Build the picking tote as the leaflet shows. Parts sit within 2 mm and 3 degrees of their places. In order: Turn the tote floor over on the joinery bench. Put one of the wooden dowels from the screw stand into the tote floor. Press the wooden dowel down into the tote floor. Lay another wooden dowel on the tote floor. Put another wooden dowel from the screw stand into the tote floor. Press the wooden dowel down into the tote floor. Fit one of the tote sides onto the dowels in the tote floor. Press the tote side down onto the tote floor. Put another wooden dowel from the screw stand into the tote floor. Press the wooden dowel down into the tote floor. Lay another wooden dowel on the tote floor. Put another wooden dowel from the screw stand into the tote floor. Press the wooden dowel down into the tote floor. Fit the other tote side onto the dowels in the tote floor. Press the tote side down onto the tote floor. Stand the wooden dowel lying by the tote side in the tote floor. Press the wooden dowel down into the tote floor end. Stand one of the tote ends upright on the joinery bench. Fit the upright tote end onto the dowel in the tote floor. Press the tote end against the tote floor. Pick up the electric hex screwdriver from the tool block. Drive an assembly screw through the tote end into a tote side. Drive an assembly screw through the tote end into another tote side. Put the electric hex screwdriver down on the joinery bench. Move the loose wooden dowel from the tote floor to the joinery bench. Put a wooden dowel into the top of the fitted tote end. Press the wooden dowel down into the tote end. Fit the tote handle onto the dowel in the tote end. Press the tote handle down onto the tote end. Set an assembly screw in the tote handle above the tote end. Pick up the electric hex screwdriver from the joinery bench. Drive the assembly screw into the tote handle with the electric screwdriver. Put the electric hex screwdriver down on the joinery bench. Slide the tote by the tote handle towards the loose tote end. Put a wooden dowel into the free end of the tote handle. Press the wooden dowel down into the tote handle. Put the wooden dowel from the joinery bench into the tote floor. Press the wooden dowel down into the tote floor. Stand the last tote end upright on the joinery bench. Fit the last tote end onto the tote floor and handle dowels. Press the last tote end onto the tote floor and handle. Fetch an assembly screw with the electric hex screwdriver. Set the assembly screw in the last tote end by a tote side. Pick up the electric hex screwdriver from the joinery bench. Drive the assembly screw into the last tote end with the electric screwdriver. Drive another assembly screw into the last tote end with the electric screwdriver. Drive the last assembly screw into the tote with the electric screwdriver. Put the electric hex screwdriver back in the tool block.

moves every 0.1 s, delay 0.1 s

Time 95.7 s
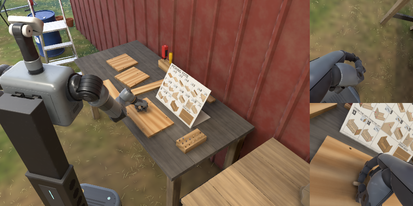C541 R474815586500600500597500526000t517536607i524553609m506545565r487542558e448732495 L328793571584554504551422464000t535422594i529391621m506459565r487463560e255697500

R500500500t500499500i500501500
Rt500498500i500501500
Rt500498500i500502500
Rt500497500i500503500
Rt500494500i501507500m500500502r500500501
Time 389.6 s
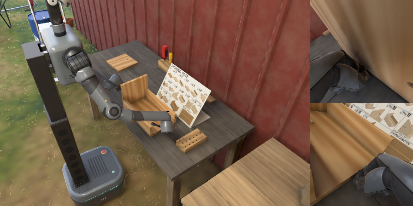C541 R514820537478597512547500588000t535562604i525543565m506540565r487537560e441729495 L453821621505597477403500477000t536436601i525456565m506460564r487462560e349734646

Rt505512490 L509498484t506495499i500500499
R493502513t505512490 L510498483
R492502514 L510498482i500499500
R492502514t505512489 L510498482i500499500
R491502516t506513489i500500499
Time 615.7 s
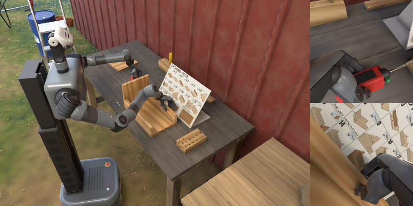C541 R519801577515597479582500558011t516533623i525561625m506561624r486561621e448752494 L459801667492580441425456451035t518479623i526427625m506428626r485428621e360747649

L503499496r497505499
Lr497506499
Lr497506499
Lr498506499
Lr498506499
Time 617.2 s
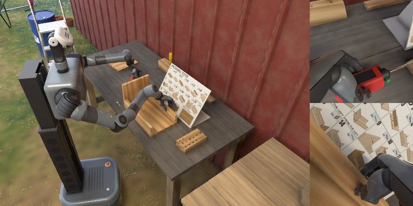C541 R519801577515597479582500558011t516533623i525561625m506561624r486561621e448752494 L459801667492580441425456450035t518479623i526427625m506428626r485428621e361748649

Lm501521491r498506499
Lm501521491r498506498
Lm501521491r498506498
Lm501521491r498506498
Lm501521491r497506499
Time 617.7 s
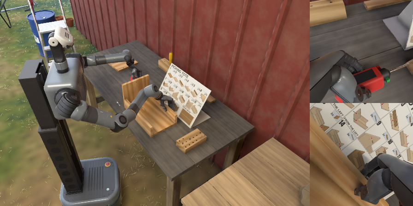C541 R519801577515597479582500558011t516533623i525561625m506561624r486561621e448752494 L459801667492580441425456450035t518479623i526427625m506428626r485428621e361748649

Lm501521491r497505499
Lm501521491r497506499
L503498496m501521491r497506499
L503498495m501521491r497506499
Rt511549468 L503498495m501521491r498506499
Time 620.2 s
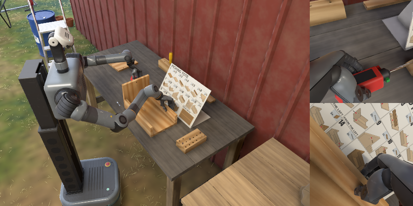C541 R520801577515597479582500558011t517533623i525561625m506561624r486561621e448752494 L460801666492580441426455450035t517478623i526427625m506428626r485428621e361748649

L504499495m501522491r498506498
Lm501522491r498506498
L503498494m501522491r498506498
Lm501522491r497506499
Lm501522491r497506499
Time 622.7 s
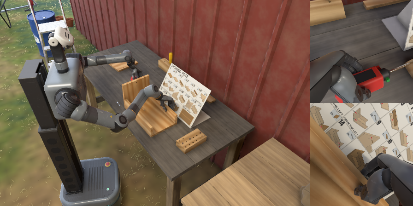C541 R520801577515597479582500558011t517533623i525561625m506561624r486561621e448752494 L460801665491580441426455450035t517478623i526427625m506427626r485427621e361748649

Lm501522490r497506499
Lm501522490r498506498
Lm501522490r498506498
Lr498506498
Lr497506499
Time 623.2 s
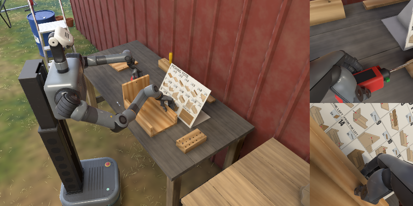C541 R520801577515597479582500558011t517533623i525561625m506561624r486561621e448752494 L460801665491580441426455450035t517478623i526427625m506427626r485428621e361748649

Lr497506499
Lr497506499
Lr497506499
Lm501522490r497506499
Lm501522490r498506498
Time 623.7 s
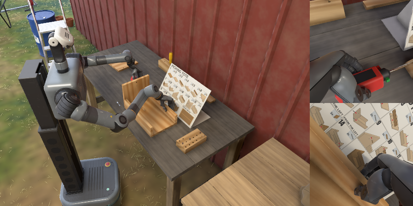C541 R520801577515597479582500558011t517533623i525561625m506561624r486561621e448752494 L460801665491580441426455450035t517478623i526427625m506427626r485427621e361748649

Lm501522490r498506498
Lm501522490r498506498
Lm501522490r497506499
Lm501522490r497505499
Lr497506499
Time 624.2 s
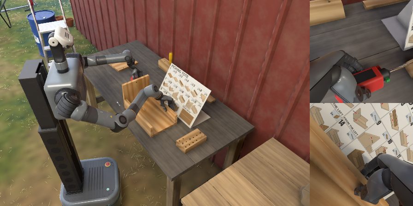C541 R520801577515597479582500558011t517533623i525561625m506561624r486561621e448752494 L460801665491580441426455450035t517478623i526427625m506427626r485427621e361748649

Lr497506499
Lr497506499
Rt511548469m500485493r501489495 Lr497506499
Lr498506498
Lr498506498
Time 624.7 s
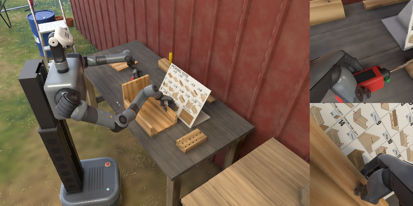C541 R520801577515597479582500558011t517533623i525560625m506561624r486561621e448752494 L460801665491580441426455450035t517478623i526427625m506427626r485427621e361748649

Lr498506498
Lr497506499
Lr497505499
Lr497506499
Lm501523490r497506499
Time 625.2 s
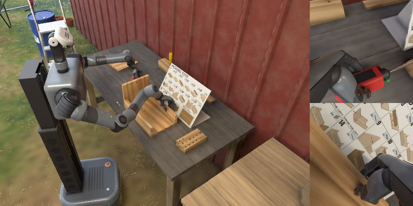C541 R520801577515597479582500558011t517533623i525560625m506561624r486561621e448752494 L460801665491580441426455450035t517478623i526427625m506427626r485427621e361748649

Lm501523490r497506499
Lm501523490r497506499
Lm501523490r497506499
Lm501523490r498506498
Lm501523490r498506498
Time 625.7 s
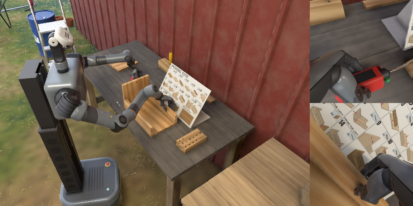C541 R520801577515597479582500558011t517533623i525560625m506561624r486561621e448752494 L460801665491580441426455450035t517478623i526427625m506427626r485427621e362748649

Lm501523490r498506498
Lm501523490r497506499
Lm501523490r497506499
Lm501523490r497506499
Lm501523490r497506499
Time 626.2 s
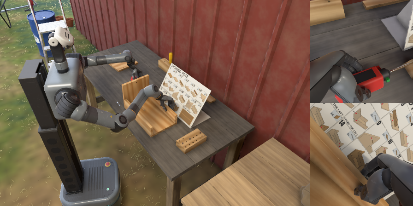C541 R520801577515597479582500558011t517533623i525560625m506561624r486561621e448752494 L460801665491580441426455450035t517478623i526427625m506427626r485427621e362748649

Lt505451477m501523490r497506499
Lm501523490r497506499
Lm501523490r498506498
Lm501523490r498506498
Lm501523490r498506498
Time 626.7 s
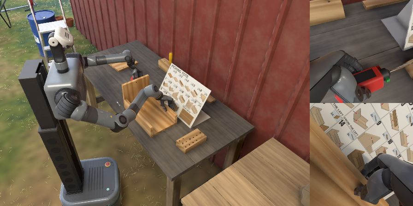C541 R520801577515597479582500558011t517533623i525560625m506561624r486561621e448752494 L460801665491580441426455450035t518478623i526427625m506427626r485428621e362748649

Lm501523490r497506499
Lm501523490r497506499
Lm501523490r497506499
Lm501523490r497506499
Lm501523490r498506499
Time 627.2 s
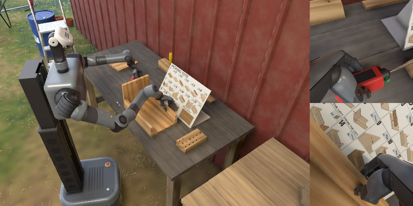C541 R520801577515597479582500558011t517533623i525560625m506561624r486561621e448752494 L460801665491580441426455450035t518478623i526427625m506427626r485428621e362748649

Lm501523490r498506498
Lm501523490r498506498
Lt504451477m501523490r498506498
Lm501523490r497506499
Lm501523490r497506499
Lm501523490r497506499
Lm501523490r497506499
Lm501523490r498506499
L503499497m501523490r498506498
Lm501523490r498506498
Lm501523490r498506498
Lm501523490r497506499
L502498496m501523490r497506499
Lm501523490r497506499
Lm501523490r497506499
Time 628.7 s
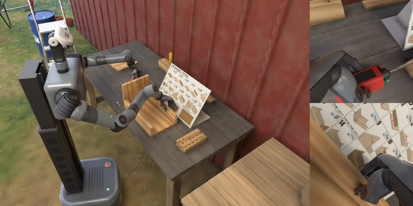C541 R520801577515597479582500558011t517533623i525560625m506561624r486561621e448752494 L460801665491580441426455450035t517478623i526427625m506427626r485427621e361748649

Lm501523490r497506499
Lm501523490r498506498
Lm501523490r498506498
Lm501523490r498506498
L504498496m501523490r497506499
Lm501523490r497506499
Lm501523490r497506499
Lr497506499
Lr497506499
Lr497506499
Lr498506498
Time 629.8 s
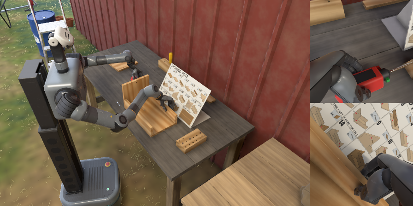C541 R520801577515597479582500558011t517533623i525560625m506561624r486561621e448752494 L460801665491580441426455450035t517478623i526427625m506427626r485427621e362748649

Lr498506498
Lr498506498
Lr497506499
Lr497506499
Lr497506499
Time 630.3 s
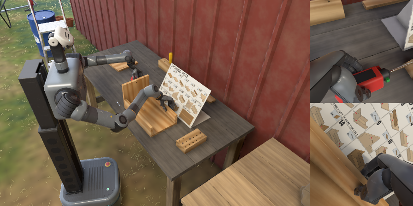C541 R520801577515597479582500558011t517533623i525560625m506561624r486561621e448752494 L460801665491580441426455450035t517478623i526427625m506427626r485427621e362748649

Lr497506499
Lr497506499
Lr497506499
Lr498506498
L503498495r498506498
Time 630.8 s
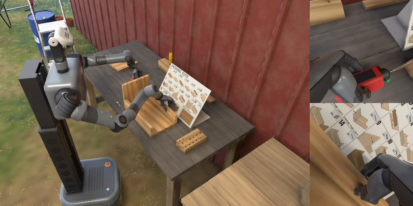C541 R520801577515597479582500558011t517533623i525560625m506561624r486561621e448752494 L461801665491580441426455450035t517478623i526427625m506427626r485427621e362748649

Lr498506498
Lr497506499
Lr497505499
Lr497506499
Lr497506499
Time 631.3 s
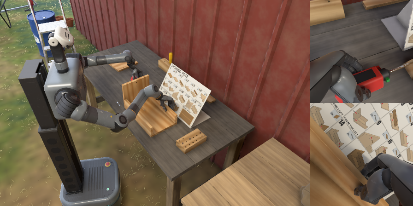C541 R520801577515597479582500558011t517533623i525560625m506561624r486561621e448752494 L460801665491580441426455450035t517478623i526427625m506427626r485427621e362748649

Lr497506499
Lr497506499
Lr498506499
L504498496r498506498
Lm501523489r498506498
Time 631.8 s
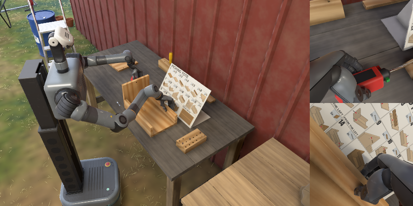C541 R520801577515597479582500558011t517533623i525560625m506561624r486561621e448752494 L460801665491580441426455450035t517478623i526427625m506427626r485427621e362748649

Lr498506498
L503499495r497506499
Lr497506499
Lr497506499
Lr497506499
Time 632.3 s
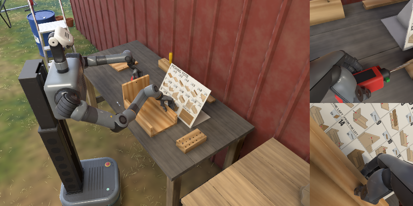C541 R520801577515596478582500558011t517533623i525560625m506561624r486561621e448752494 L461801664491580441426455450035t517478623i526427625m506427626r485427621e362748649

Lr497506499
Lr497506499
Lr498506498
Lr498506498
Lr498506498
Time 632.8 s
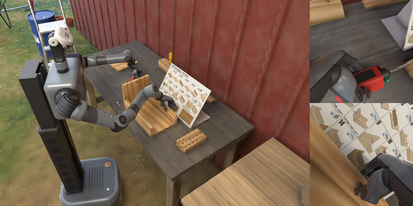C541 R520801577515596478582500558011t517533623i525560625m506561624r486561621e448752494 L461801664491580441426455450035t517478623i526427625m506427626r485427621e362748649

Lr497506499
Lr497506499
L504498495r497506499
Lr497506499
Lr497506499
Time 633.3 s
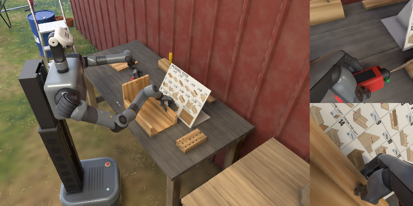C541 R520801577515596478582500558011t517533623i525560625m506561624r486561621e448752494 L461801664491580441426455450035t517478623i526427625m506427626r485427621e362748649

Lr497506499
Lr498506498
Lr498506498
Lr498506498
Lr497506499
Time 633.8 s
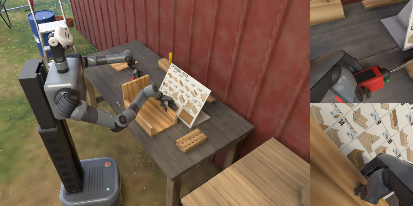C541 R520801577515596478582500558011t517533623i525560625m506561624r486561621e448752494 L461801664491580441426455450035t517478623i526427625m506427626r485427621e362748649

Lr497505499
Li497534486r497506499
Lr497506499
Lr497506499
Lr497506499
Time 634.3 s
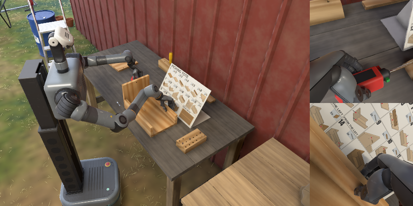C541 R520801577515596478582500558011t517533623i525560625m506561624r486561621e448752494 L461801664491580441426455450035t517478623i526427625m506427626r485427621e362748649

Lr497506499
Lr498506498
Rt510548470 Lr498506498
Lr498506499
Lr497506499
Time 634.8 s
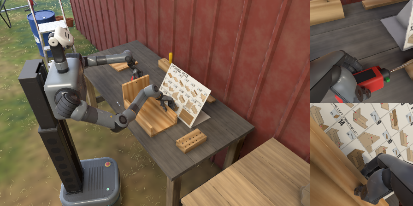C541 R520801577515596478582500558011t517533623i525560625m506561624r486561621e448752494 L461801664491580440426455450035t517478623i526427625m506427626r485427621e362748649

Lr497506499
Lr498506498
Lr498506499
Lr497506499
Lr497506499
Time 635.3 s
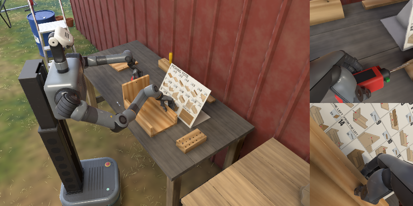C541 R520801577515596478582500558011t517533623i525560625m506561624r486561621e448752494 L461801664491580440426455450035t517478623i526427625m506427626r485427621e362748649

Lr498506498
Lr498506498
Lr498506498
Lr497506499
Lr497505499
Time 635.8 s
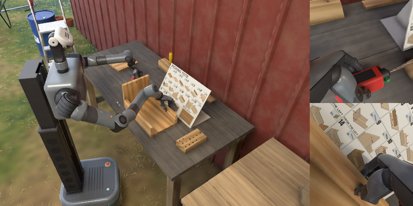C541 R520801577515597478582500558011t517533623i525560625m506561624r486561621e448752494 L461801664491580440426455450035t517478623i526427625m506427626r485428621e362748649

Lr497506499
Lr497506499
Lr497506499
Lr497506499
Lr498506499
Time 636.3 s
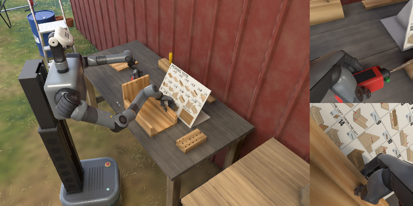C541 R520801577515597479582500558011t517533623i525560625m506561624r486561621e448752494 L461801664491580440426455450035t517478623i526427625m506427626r485427621e362748649

Lr498506498
Lr498506498
Lr498506498
Lr497506499
Lr497505499
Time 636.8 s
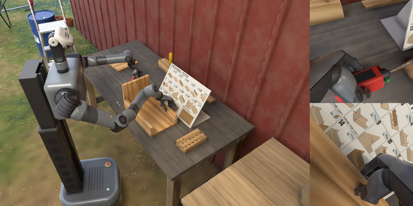C541 R520801577515597479582500558011t517533623i525560625m506561624r486561621e448752494 L461801664491580440426455450035t517478623i526427625m506427626r485427621e362748649

Lr497506499
Lr497506499
Lr497506499
Lr497506499
Lr498506499
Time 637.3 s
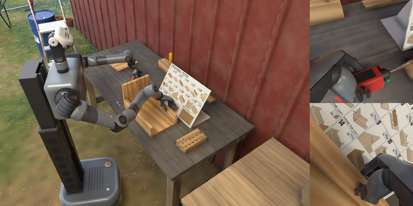C541 R520801577515597479582500558011t517533623i525560625m506561624r486561621e448752494 L461801664491580440426454450035t517478623i526427625m506427626r485427621e362748649

Lr498506498
Lr498506498
Lr498506498
Lr497506499
Lr497505499
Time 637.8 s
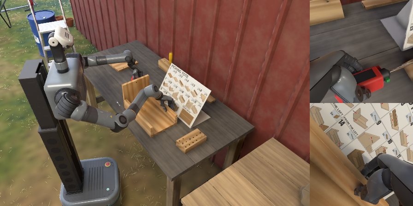C541 R520801577515597479582500558011t517533623i525560625m506561624r486561621e448752494 L461801664491580440426454450035t517478623i526427625m506427626r485428621e362748649

Lr497506499
Lr497506499
Lr497506499
Lr497506499
Lr498506499
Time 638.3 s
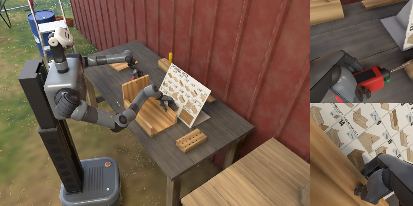C541 R520801577515597479582500558011t517533623i525560625m506561624r486561621e448752494 L461801664491580440426454450035t517478623i526427625m506427626r485427621e362748649

Lr498506498
Lr498506498
Lr498506498
Lr497506499
L503499496r497505499
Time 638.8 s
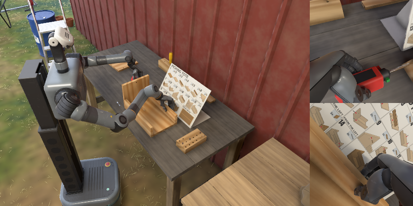C541 R520801577515597479582500558011t517533623i525560625m506561624r486561621e448752494 L461801664491580440426455450035t517478623i526427625m506427626r485427621e362748649

Lr497505499
Lr497506499
L503498496r497506499
Lr497506499
Lr497506499
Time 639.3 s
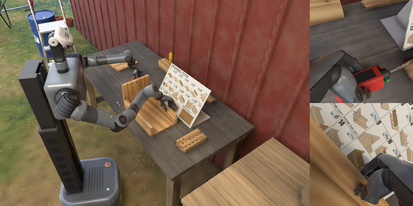C541 R520801577515597479582500558011t517533623i525560625m506561624r486561621e448752494 L461801664491580440426454450035t517478623i526427625m506427626r485427621e362748649

Lr497506499
Lr498506498
Lr498506498
Lr498506499
Lr497506499
